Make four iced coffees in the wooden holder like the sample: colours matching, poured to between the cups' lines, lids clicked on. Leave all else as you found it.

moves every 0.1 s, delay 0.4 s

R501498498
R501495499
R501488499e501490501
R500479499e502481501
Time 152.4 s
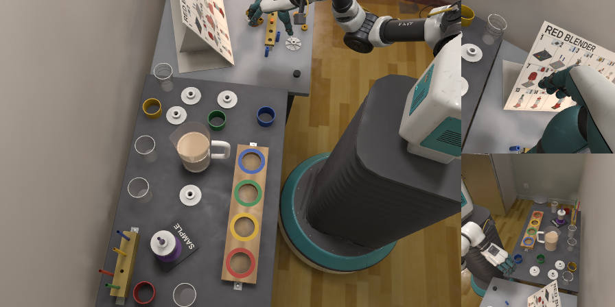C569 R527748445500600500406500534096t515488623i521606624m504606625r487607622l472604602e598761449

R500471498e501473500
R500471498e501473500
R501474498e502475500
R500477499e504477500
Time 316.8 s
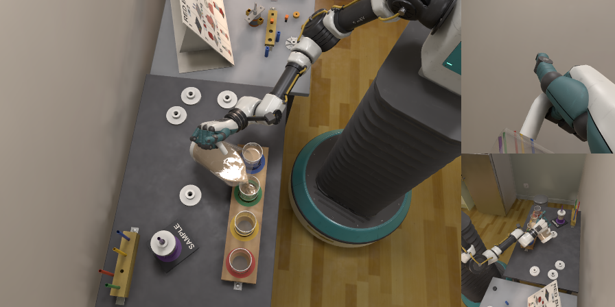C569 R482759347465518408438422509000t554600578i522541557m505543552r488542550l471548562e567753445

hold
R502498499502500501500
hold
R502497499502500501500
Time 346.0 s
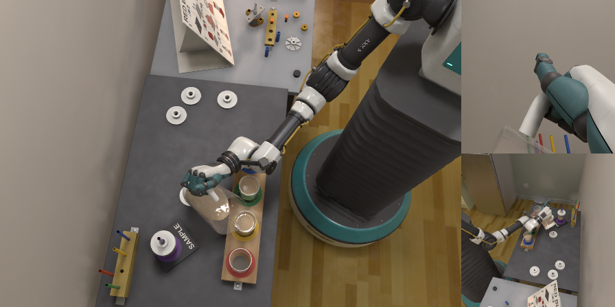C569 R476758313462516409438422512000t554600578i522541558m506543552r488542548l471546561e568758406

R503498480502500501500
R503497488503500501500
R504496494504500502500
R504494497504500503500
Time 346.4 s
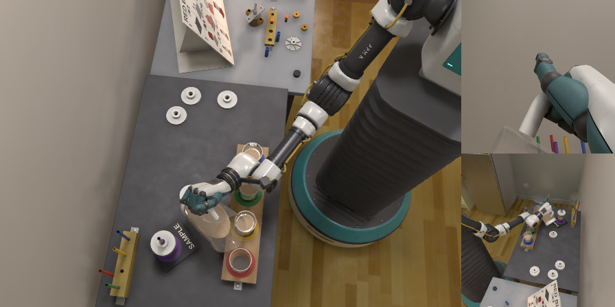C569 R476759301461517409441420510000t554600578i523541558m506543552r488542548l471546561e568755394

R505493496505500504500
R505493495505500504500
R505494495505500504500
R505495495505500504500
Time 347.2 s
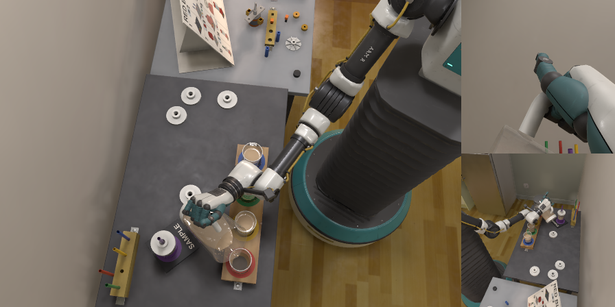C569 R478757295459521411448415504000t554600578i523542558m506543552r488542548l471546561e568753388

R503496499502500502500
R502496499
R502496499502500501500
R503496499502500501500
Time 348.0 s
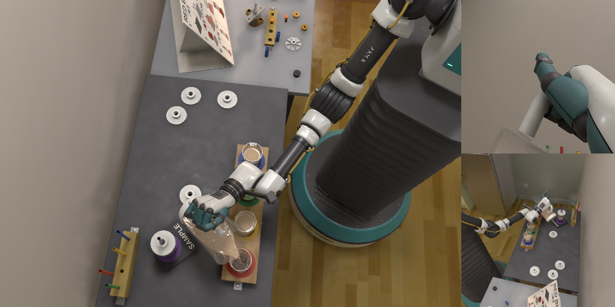C569 R479756293458522412452412500000t554600578i523542558m506543552r488542548l471546561e568753387

R502496500502500500500
hold
R502496500502500501500
hold
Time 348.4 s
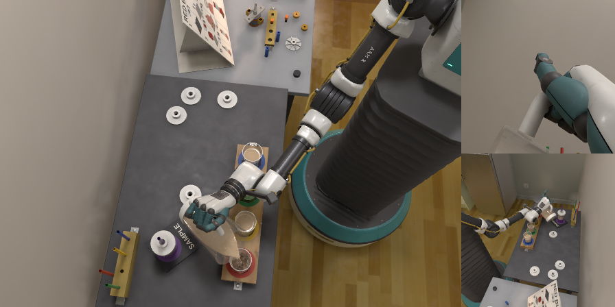C569 R480756293458523412453412500000t554600578i523542558m506543552r488542548l471546561e569753387

R502496500502500501500
R502497500
R502497500502500501500
R503497499
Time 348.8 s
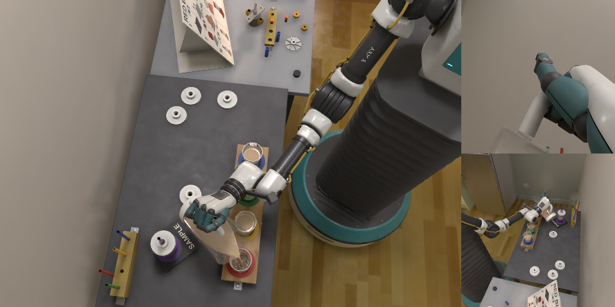C569 R480756293458524412453412499000t554600578i523542558m506543552r488542548l471546561e569753387

hold
hold
R502496500502500501500
hold
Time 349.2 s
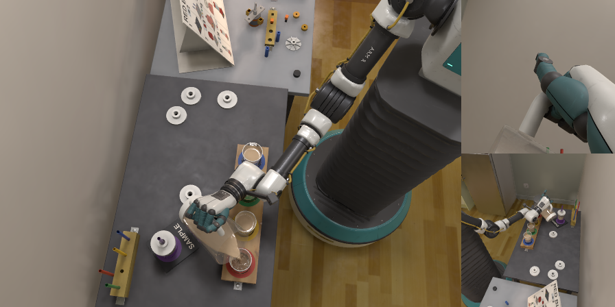C569 R480756292457524413454411498000t554600578i523542558m506543552r488542548l471546561e569753387

R502496500
hold
hold
hold
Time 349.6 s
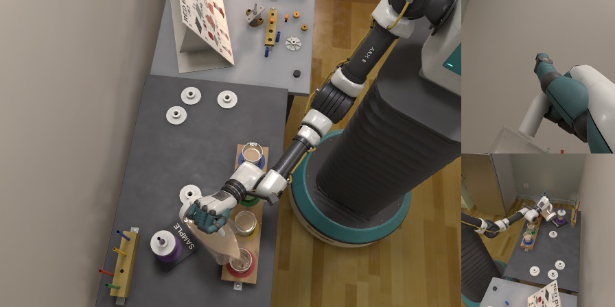C569 R481755292457524413455411497000t554600578i523542558m506543552r488542548l471546561e569753387

hold
hold
hold
hold
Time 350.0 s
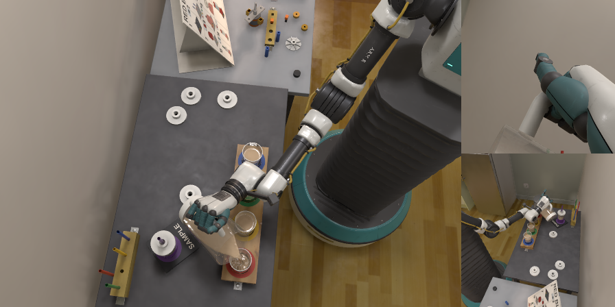C569 R481755292457524413455411497000t554600578i523542558m506543552r488542548l471546561e569753387

hold
hold
hold
hold
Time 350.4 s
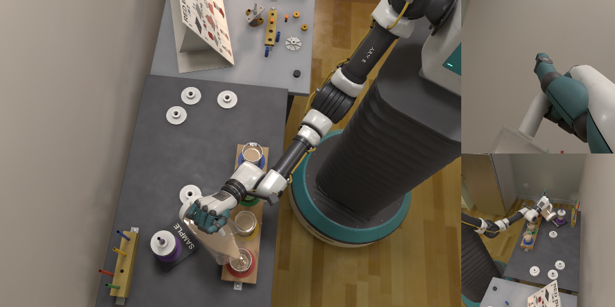C569 R481755292457524413455411497000t554600578i523542558m506543552r488542548l471546561e569753387

hold
hold
hold
hold
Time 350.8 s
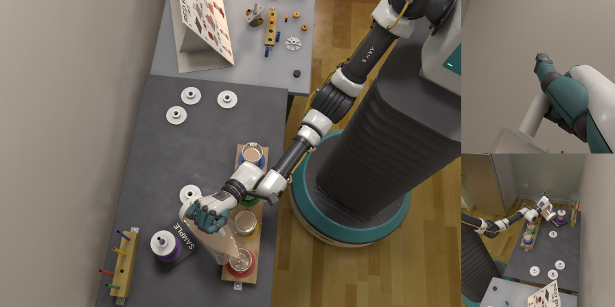C569 R481755292457524413455411497000t554600578i523542558m506543552r488542548l471546561e569753387

hold
hold
hold
hold
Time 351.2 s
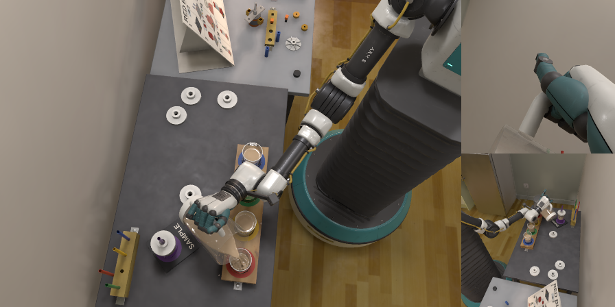C569 R481755292457524413455411497000t554600578i523542558m506543552r488542548l471546561e569753387

R502497500502500501500
R503496500
R503496500503500501500
R503496500503500501500
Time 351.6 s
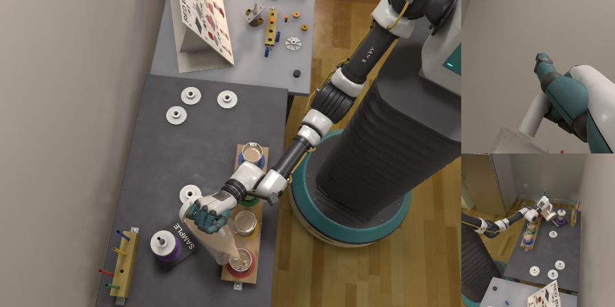C569 R481755292457524413455411497000t554600578i523542558m506543552r488542548l471546561e569753387

hold
R502497500502500501500
R502497500502500501500
hold
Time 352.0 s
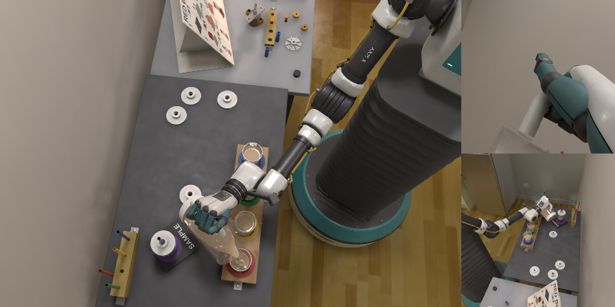C569 R481755292457525413456410496000t554600578i523542558m506543552r488542548l471546561e569753387

R502496500
hold
hold
hold
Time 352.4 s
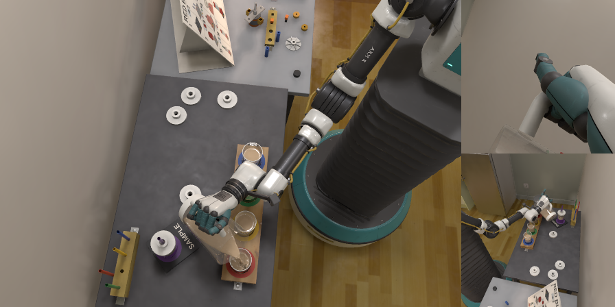C569 R481755292457526414457410494000t554600578i523542558m506543552r488542548l471546561e569753387

hold
hold
hold
hold
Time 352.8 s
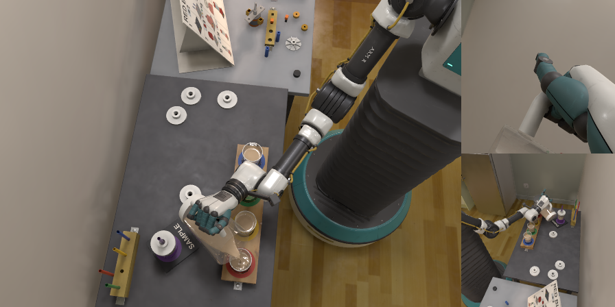C569 R481755292457526414457410494000t554600578i523542558m506543552r488542548l471546561e570753387

hold
hold
hold
hold
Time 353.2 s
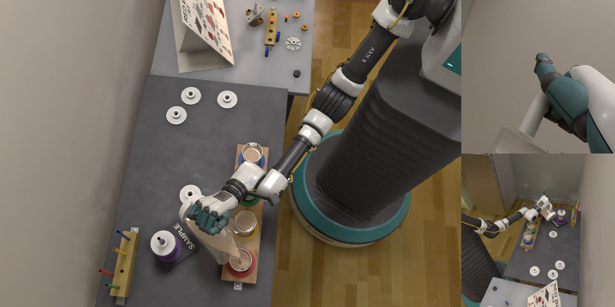C569 R481755292457526414457410494000t554600578i523542558m506543552r488542548l471546561e570753387

hold
R502497500501500501500
hold
R500498502500500499500
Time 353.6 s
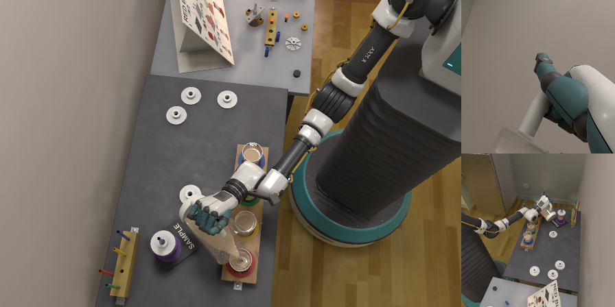C569 R481755292457526414457410494000t554600578i523542558m506543552r488542548l471546561e570753387

R497501504498500496500
R495503507495500494500
R494504508494500493500
R493504509493500493500
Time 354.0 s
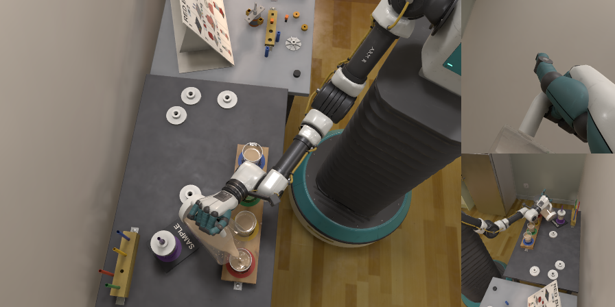C569 R481755291456526414458409495000t554600578i523542558m506543552r488542548l471546561e569753387

R494504508494500493500
R495504506495500494500
R497502504497500495500
R499500503
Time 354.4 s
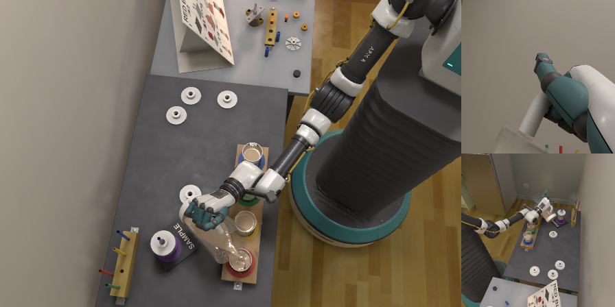C569 R479757294459522412451413501000t554600578i523542558m506543552r488542548l471546561e568753387

R501498501500500499500
hold
hold
hold
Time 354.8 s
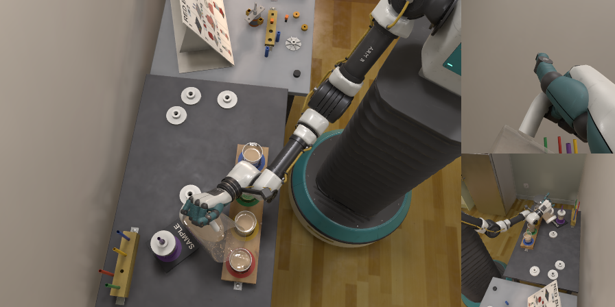C569 R477759296460519410444417507000t554600578i523542558m506543552r488542548l471546561e567752387

hold
hold
hold
hold
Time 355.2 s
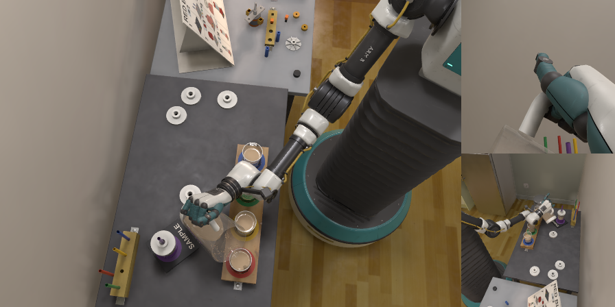C569 R477759296460519410444418508000t554600578i523542558m506543552r488542548l471546561e567752387

hold
hold
hold
R501497501
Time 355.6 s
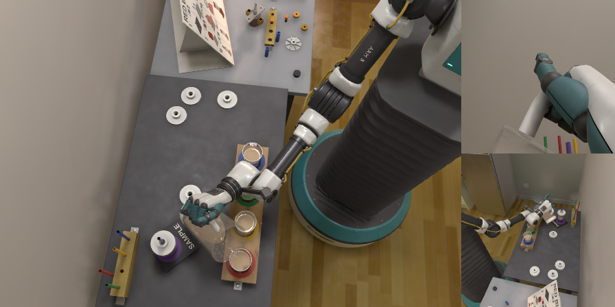C569 R477759296460519410444418508000t554600578i523542558m506543552r488542548l471546561e567752387

hold
hold
hold
hold
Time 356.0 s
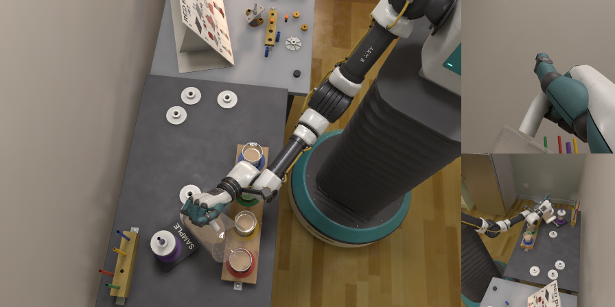C569 R477759296460519410444418508000t554600578i523542558m506543552r488542548l471546561e567752387

hold
hold
hold
hold
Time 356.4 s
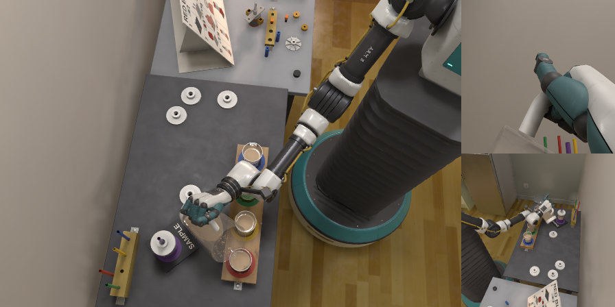C569 R477759296460519410444418508000t554600578i523542558m506543552r488542548l471546561e567752387

hold
hold
hold
hold
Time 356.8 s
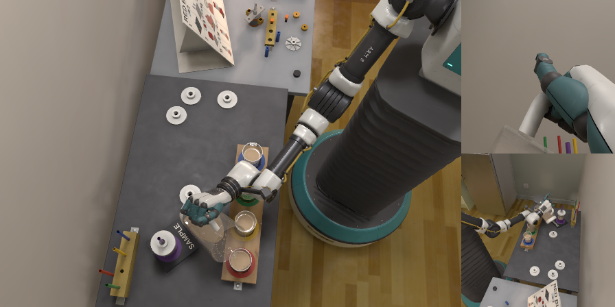C569 R477759296460519410444418508000t554600578i523542558m506543552r488542548l471546561e567752387

hold
hold
hold
hold
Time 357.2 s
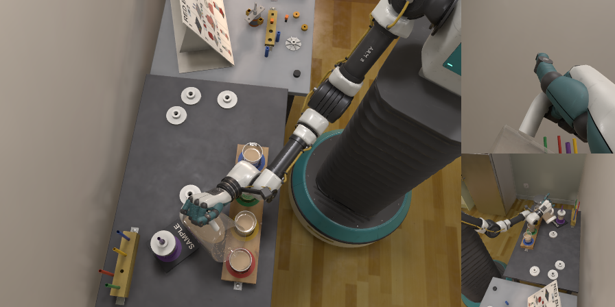C569 R477759296460519410444418508000t554600578i523542558m506543552r488542548l471546561e567752387

hold
hold
hold
hold
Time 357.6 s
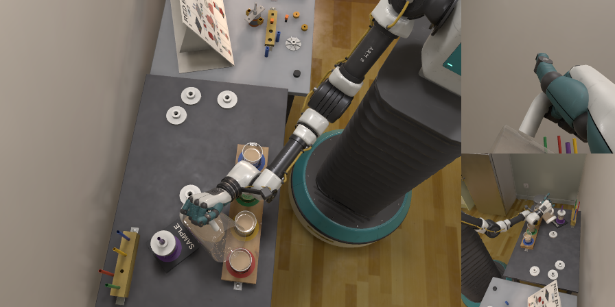C569 R477759296460519410444418508000t554600578i523542558m506543552r488542548l471546561e567752387

hold
hold
hold
hold
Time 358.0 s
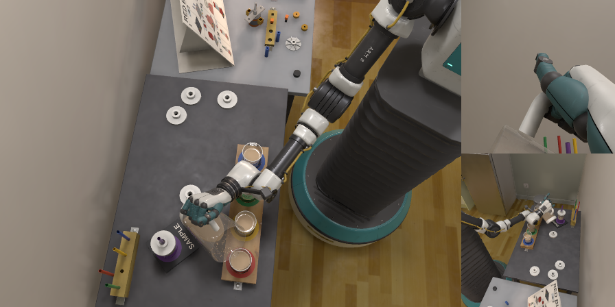C569 R477759296460519410444418508000t554600578i523542558m506543552r488542548l471546561e567752387

hold
hold
hold
hold
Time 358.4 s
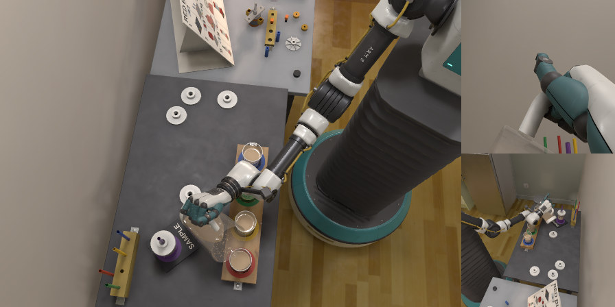C569 R477759296460519410444418508000t554600578i523542558m506543552r488542548l471546561e567752387

hold
hold
hold
hold
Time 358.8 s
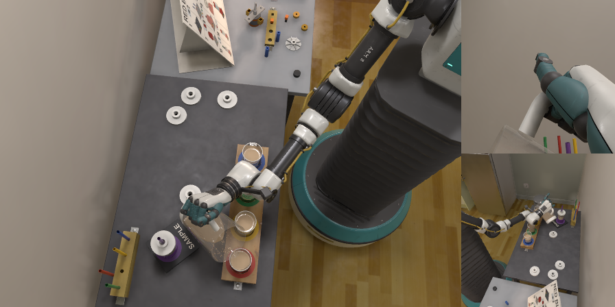C569 R477759296460519410444418508000t554600578i523542558m506543552r488542548l471546561e567752387

hold
hold
hold
hold
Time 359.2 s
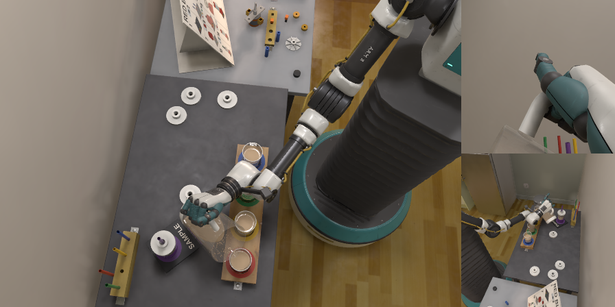C569 R477759296460519410444418508000t554600578i523542558m506543552r488542548l471546561e567752387

hold
hold
hold
hold
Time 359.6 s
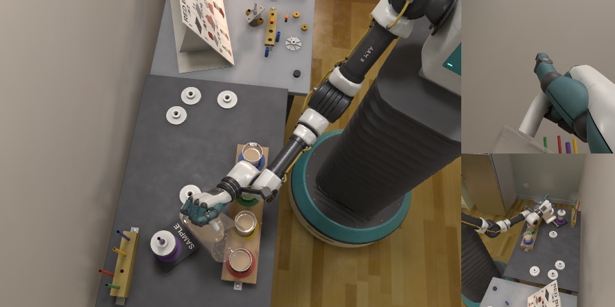C569 R477759296460519410444418508000t554600578i523542558m506543552r488542548l471546561e567752387

hold
hold
hold
hold
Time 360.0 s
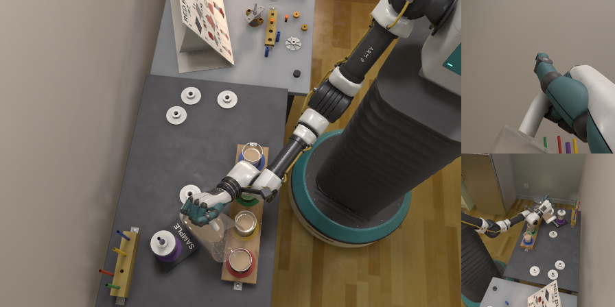C569 R477759296460519410444418508000t554600578i523542558m506543552r488542548l471546561e567752387

hold
hold
hold
hold
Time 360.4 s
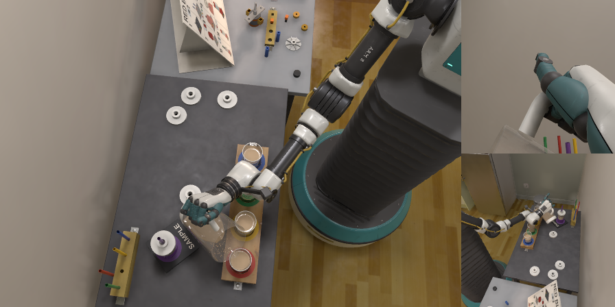C569 R477759296460519410444418508000t554600578i523542558m506543552r488542548l471546561e567752387

hold
hold
hold
hold
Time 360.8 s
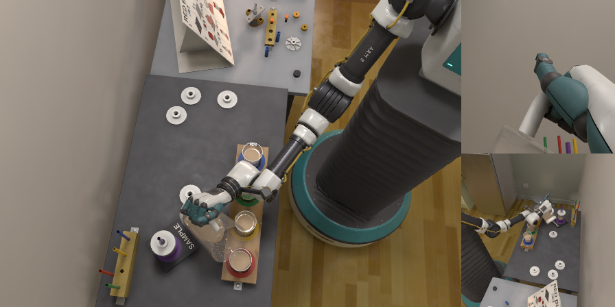C569 R477759296460519410444418508000t554600578i523542558m506543552r488542548l471546561e567752387

hold
hold
hold
hold
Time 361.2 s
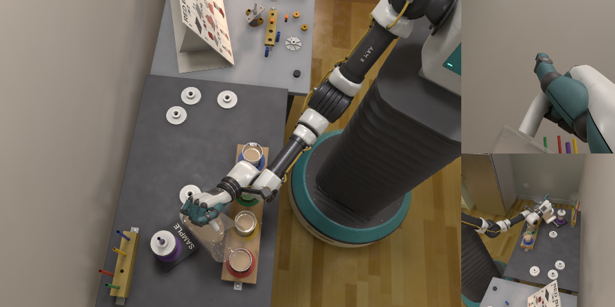C569 R477759296460519410444418508000t554600578i523542558m506543552r488542548l471546561e567752387

hold
hold
hold
hold
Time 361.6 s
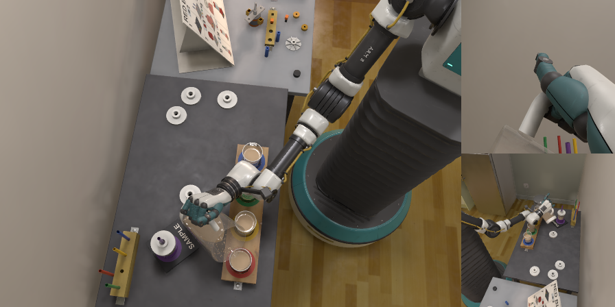C569 R477759296460519410444418508000t554600578i523542558m506543552r488542548l471546561e567752387

hold
hold
hold
hold
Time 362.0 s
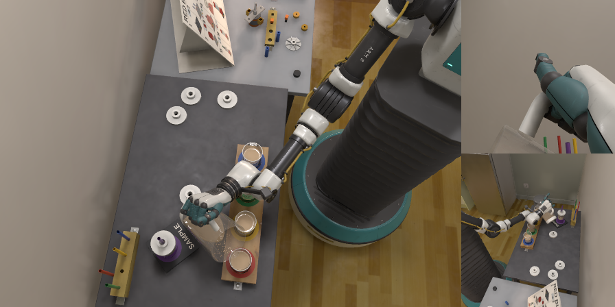C569 R477759296460519410444418508000t554600578i523542558m506543552r488542548l471546561e567752387

hold
hold
hold
hold
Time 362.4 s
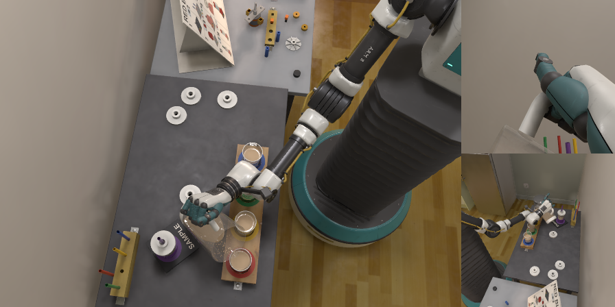C569 R477759296460519410444418508000t554600578i523542558m506543552r488542548l471546561e567752387

hold
hold
hold
hold
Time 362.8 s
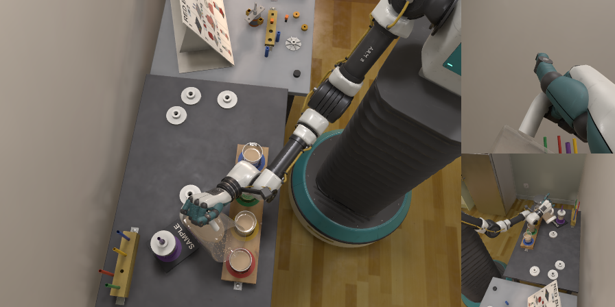C569 R477759296460519410444418508000t554600578i523542558m506543552r488542548l471546561e567752387

hold
hold
hold
hold
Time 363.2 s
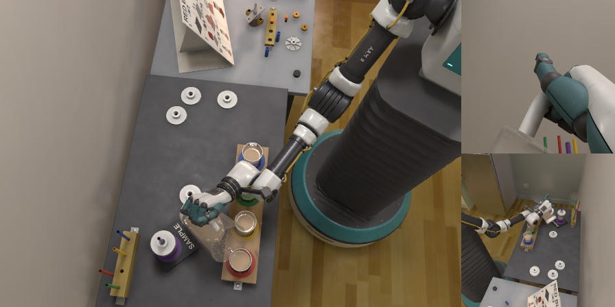C569 R477759296460519410444418508000t554600578i523542558m506543552r488542548l471546561e567752387

R502495500
R502492500
R501488501500501499500
R501485502499501498500
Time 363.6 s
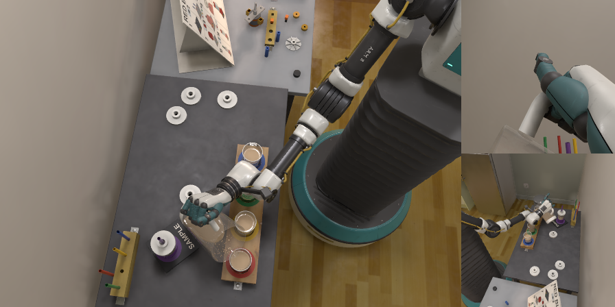C569 R477759296460519410444418508000t554600578i523542558m506543552r488542548l471546561e567752387

R500484504497501496500
R498484507496501495500
R495486512494501494500
R492489518493500493500
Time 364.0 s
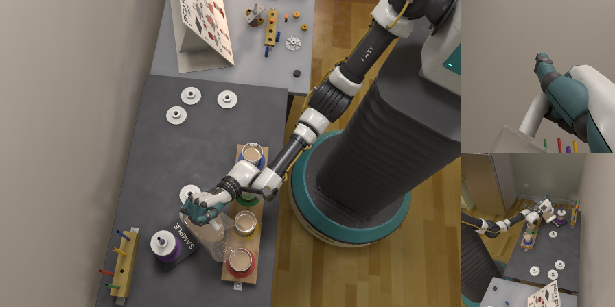C569 R477757296460518410443418509000t554600578i523542558m506543552r488542548l471546561e567752388

R487496528492499491500
R482501536492499490500
R480507542491499490500
R479508543491499490500
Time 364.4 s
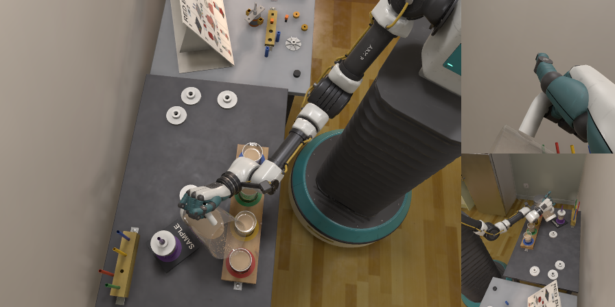C569 R475752299460514409438423515000t554600578i523542558m506543552r488542548l471546561e567754391

R481510546491500490500
R482510547491501490500
R485509547491502490500
R486508546491502490500
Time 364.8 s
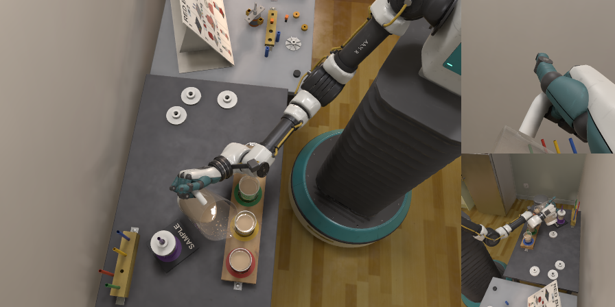C569 R468753313463508407428434523000t554600578i523542557m506543552r488542548l471546561e564755401

R488507545491503491500
R490507544491504491500
R491506543491505491500
R491507543491506491500
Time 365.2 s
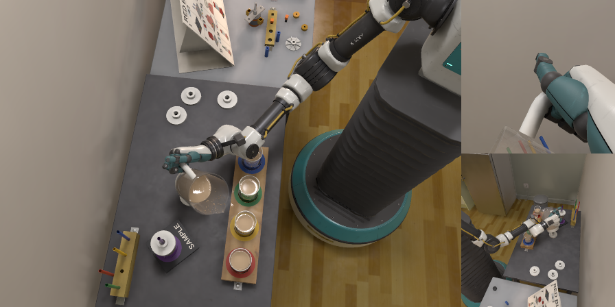C569 R460758331463501407421448532000t554600578i522541557m506543552r488542548l471546561e560755413

R491508544490507491500
R492509545489509490500
R492510545488511490500
R492512544488512491500
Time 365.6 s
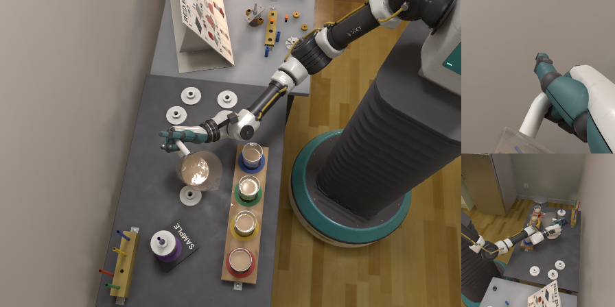C569 R456761349457494410418462542000t554600578i522541557m506543552r488542548l471546561e558753426

R493516540488512492500
R494519535489511493500
R496520525491509494500
R497519516494506496500
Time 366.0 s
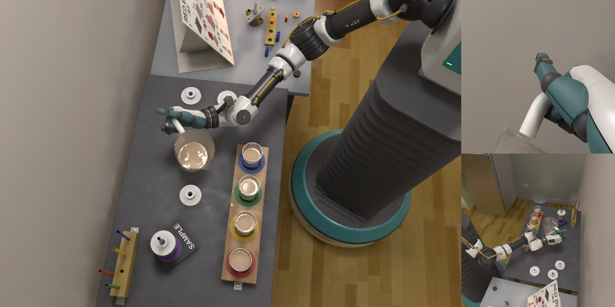C569 R452765367445486417420479556000t554600578i522541557m506543552r488542548l471546561e557750436

R498513508496503497500
R500508504
Ri500502499
R501499500499500498500
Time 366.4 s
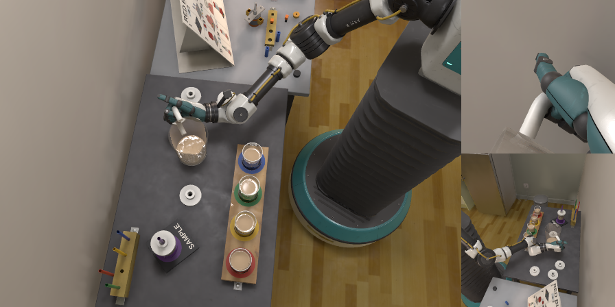C569 R449773380434480428427493568000t554600578i522541557m506543552r488542548l471546561e557750437

hold
hold
R501498500499500499500
hold
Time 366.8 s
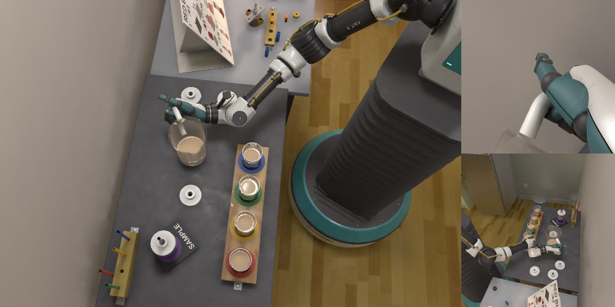C569 R448777381433480429428495570000t554600578i522541557m506543552r488542548l471546561e558752434

hold
hold
R501498500
R501499500499500499500
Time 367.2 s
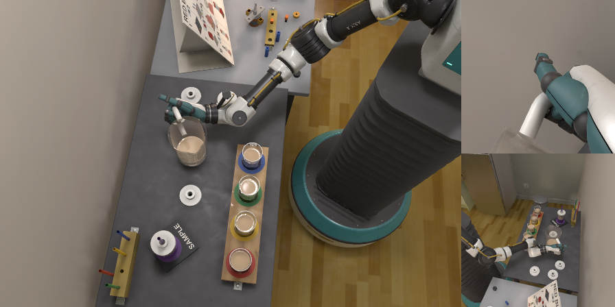C569 R448777381432479429428496570000t554600578i522541557m506543552r488542548l471546561e558752434

R501502501498500499500
R501504501
R501505501498500499500
R501505501498500499500
